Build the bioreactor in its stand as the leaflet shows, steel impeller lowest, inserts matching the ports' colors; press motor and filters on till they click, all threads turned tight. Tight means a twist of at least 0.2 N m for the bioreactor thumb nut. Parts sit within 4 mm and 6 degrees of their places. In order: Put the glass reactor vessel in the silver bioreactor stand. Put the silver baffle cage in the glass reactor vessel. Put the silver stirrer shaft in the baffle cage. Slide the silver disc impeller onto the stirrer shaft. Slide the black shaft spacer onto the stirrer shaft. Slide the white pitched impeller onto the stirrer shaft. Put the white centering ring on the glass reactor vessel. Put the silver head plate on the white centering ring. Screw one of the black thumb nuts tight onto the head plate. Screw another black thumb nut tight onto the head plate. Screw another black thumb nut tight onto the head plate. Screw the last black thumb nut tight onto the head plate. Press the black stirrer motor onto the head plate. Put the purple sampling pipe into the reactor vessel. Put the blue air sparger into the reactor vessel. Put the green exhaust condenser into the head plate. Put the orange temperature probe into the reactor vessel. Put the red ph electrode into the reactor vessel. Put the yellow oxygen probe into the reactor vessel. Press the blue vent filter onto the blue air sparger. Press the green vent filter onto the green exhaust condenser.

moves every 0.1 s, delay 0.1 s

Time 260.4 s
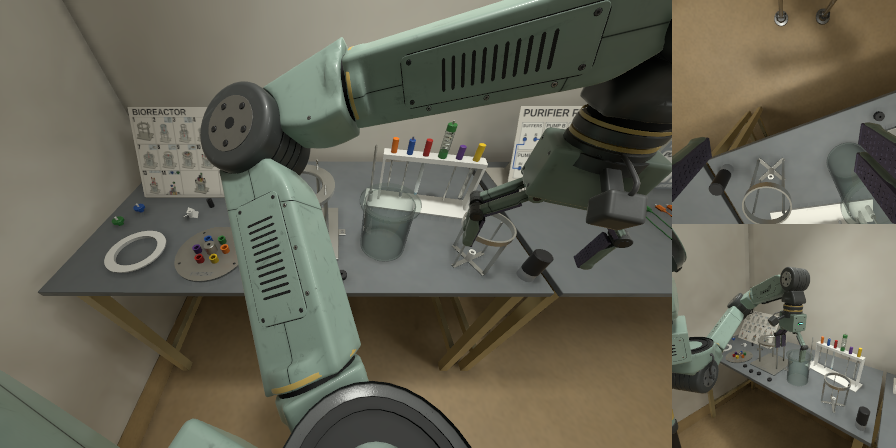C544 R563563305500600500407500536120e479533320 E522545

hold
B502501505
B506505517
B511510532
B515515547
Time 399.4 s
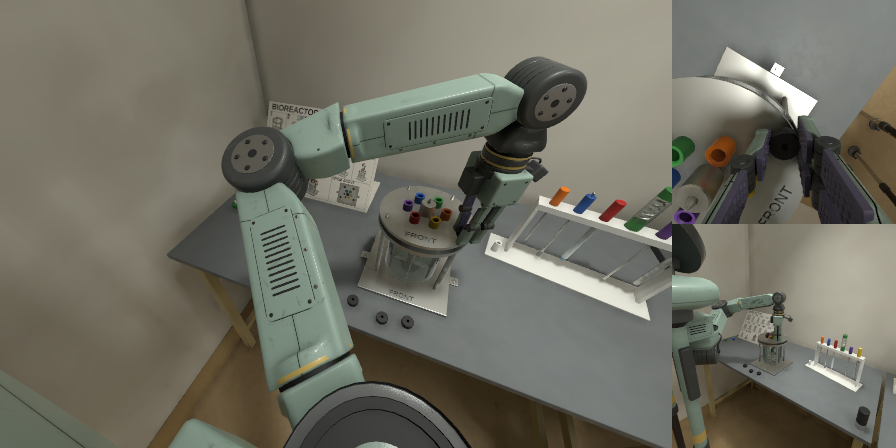C544 R564586336500600500505500400024e478548327 E522545

R499500500500556500500e501503501
R499500500500556501500e500500500
R499500500500556501500e501503502
R499500500500556500500e500499500
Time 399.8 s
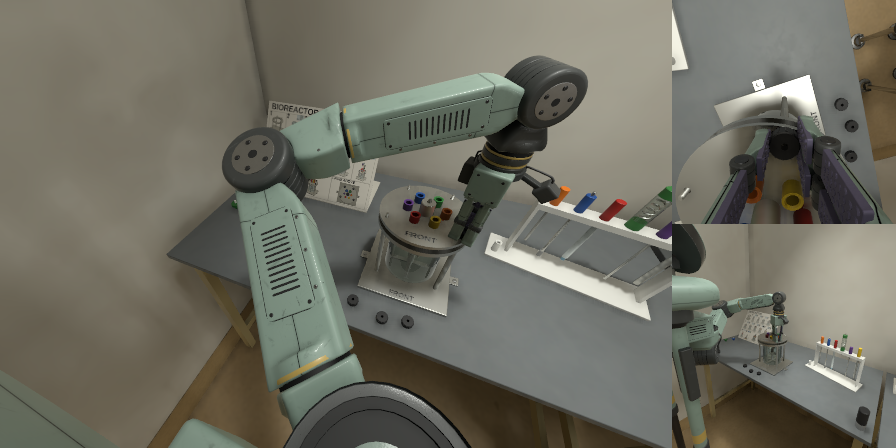C544 R564586336500600500429500429024e478549327 E522545

R499500501500556501500e500497499
R499500501500555501500e500497499
R499500501500556500500e502502501
R499500501500556500500e501500500
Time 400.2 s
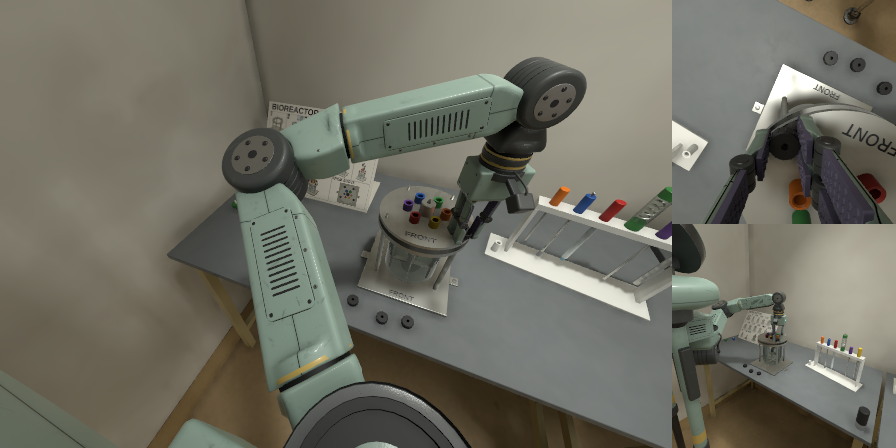C544 R564586336500600500400500494024e478549327 E522545

R500500501500555500500e501502501
R500500501500555500500e501499500
R500500501500552500500
R500500501500534500500
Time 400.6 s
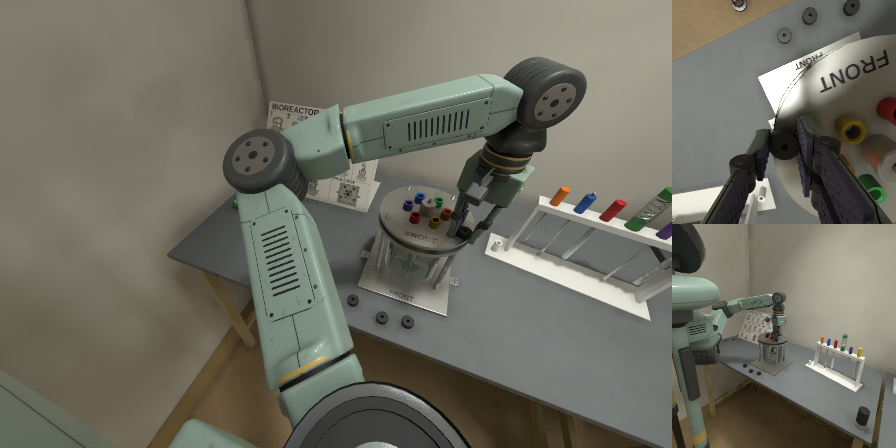C544 R564586336500600500437500578024e478549327 E522545

R500500501500514500500
hold
hold
R500500501500500500510
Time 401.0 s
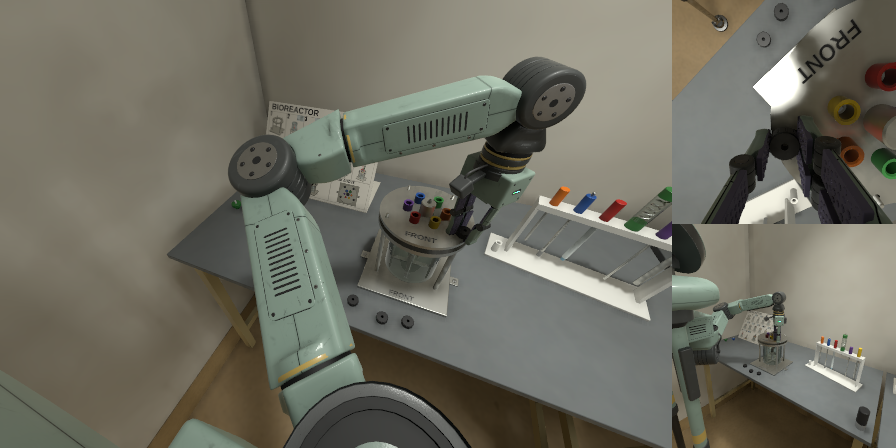C544 R564586336500600500456500590024e478552328 E522545

R500500501500500500509
hold
hold
hold
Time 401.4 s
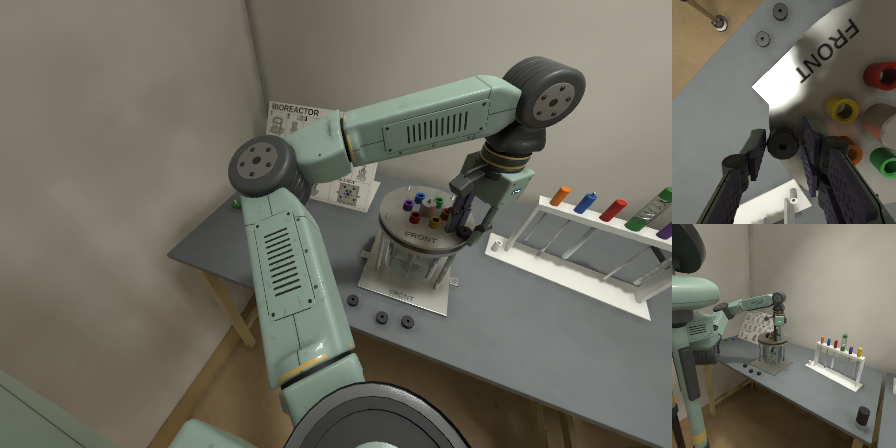C544 R564586336500600500456500590033e478552328 E522545

hold
R500500500500477500500e498488495
R500500500500455500500
R500499500501448500500
R500500500500448500500
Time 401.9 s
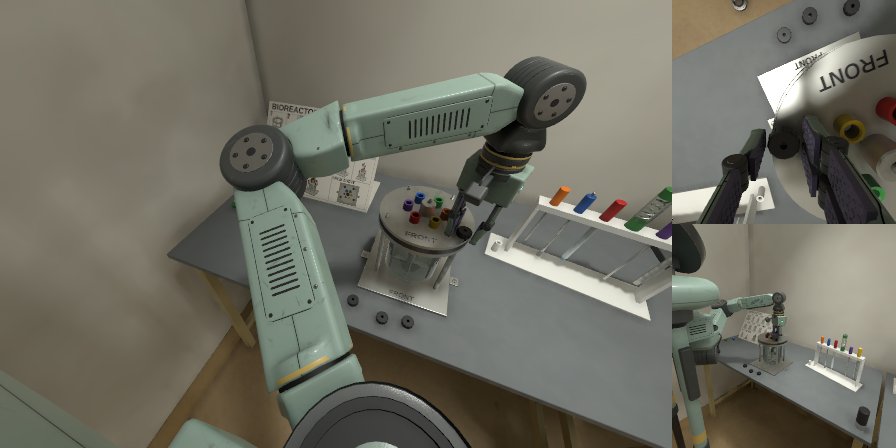C544 R564586336500600500422500563033e477547326 E522545

R500500500500447500500
R500500500500447500500e499491495
R500499500500446500500e499495497
R500500501500447500500e499500500
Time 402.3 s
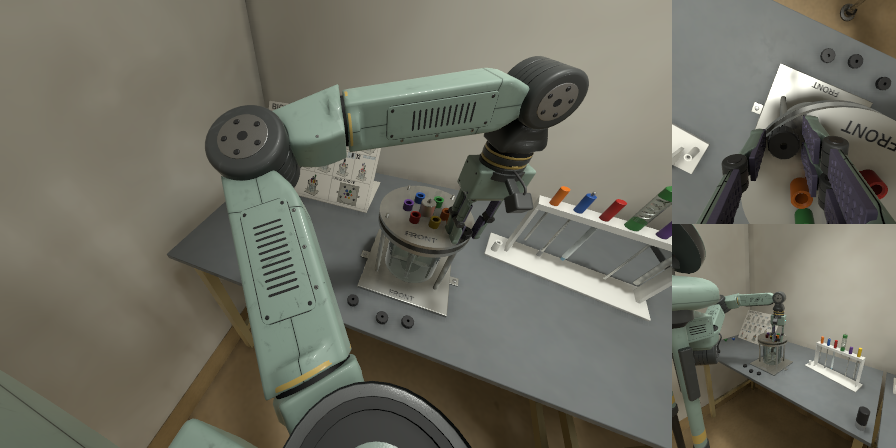C544 R564586336499600500400499498033e477540323 E522545

R500500500500446500500e500503502
R500500500500450500482e499502501
R500500500500469500500
R500500500500486500500
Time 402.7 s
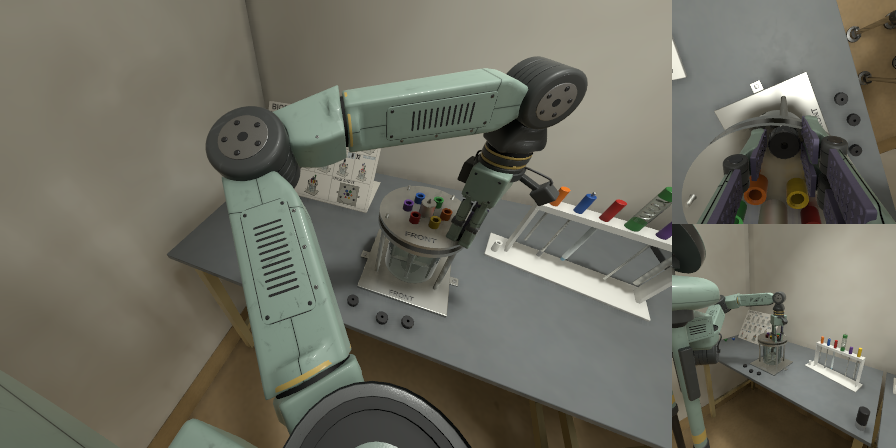C544 R564586336500600500435500424029e477541323 E522545

hold
hold
R500500500500523500500
R500500500500545500500
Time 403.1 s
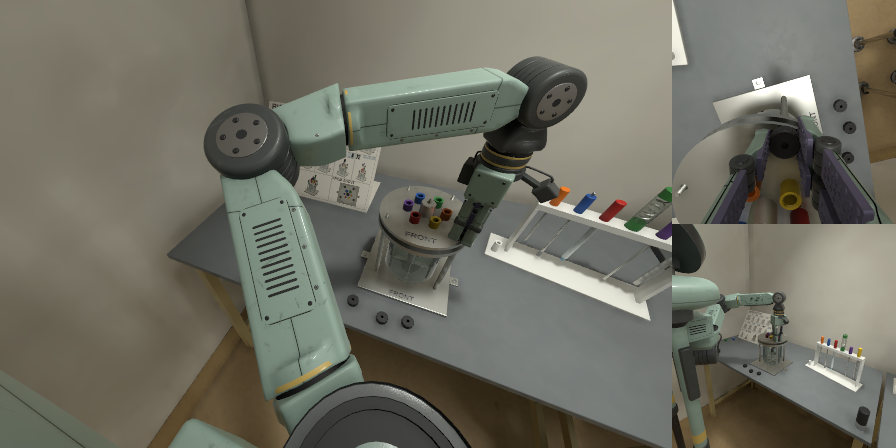C544 R564586336500600500437500423024e476540323 E522545

R500500500500554500500
R500500500500553500500
R500500500500554500500e501507503
R499500500500554500500e500503501
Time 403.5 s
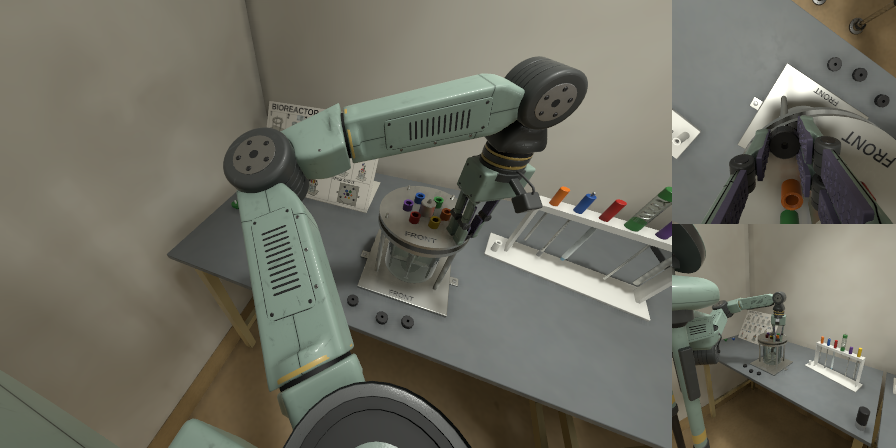C544 R564586336500600500400500491024e478549327 E522545

R499500500500554500500e499499499
R499500500500552500500e500503501
R499500500500539500500e501505502
R499500501499526500500e499499499
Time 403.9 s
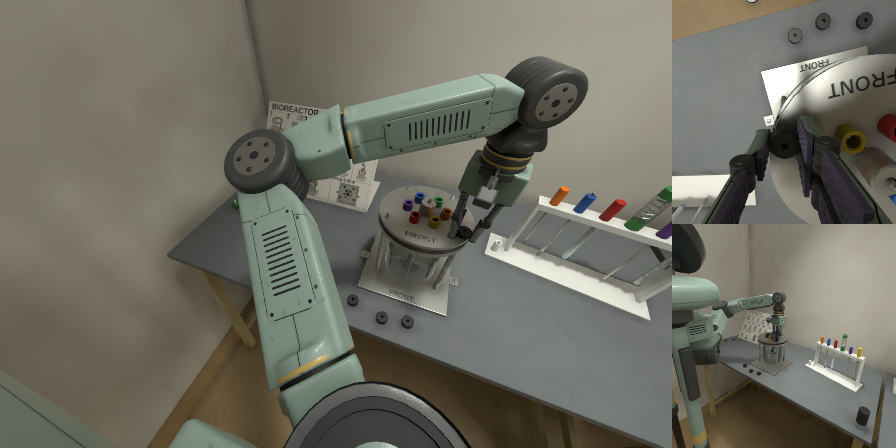C544 R564586336500600500422500563024e478549327 E522545

R500500500500494500500e500499500
hold
hold
hold
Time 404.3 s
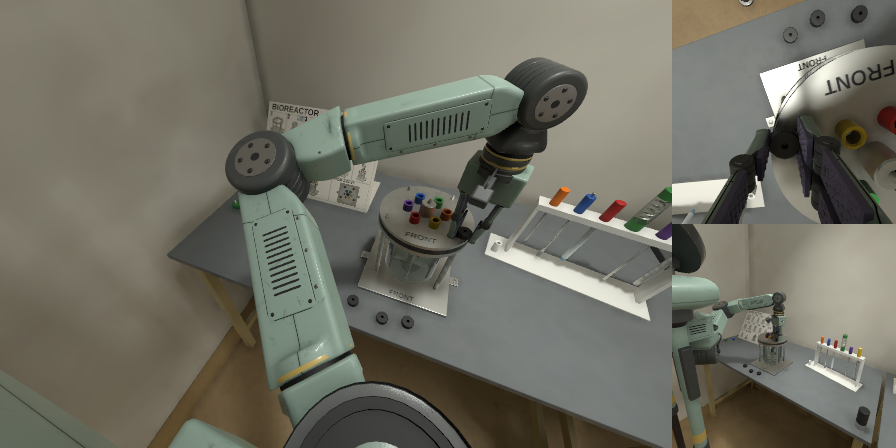C544 R565586336500600500423500563024e478550328 E522545

hold
R500499500500513500500e499496498
R500499500500526500500e499493497
R500499500500530500500
R500499500500527500500
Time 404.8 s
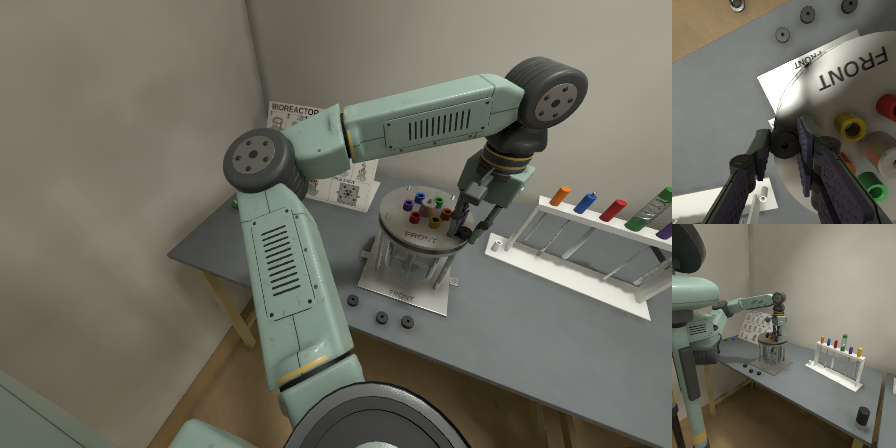C544 R564586336500600500435500576024e478549327 E522545

R500499501500517500500
hold
hold
hold
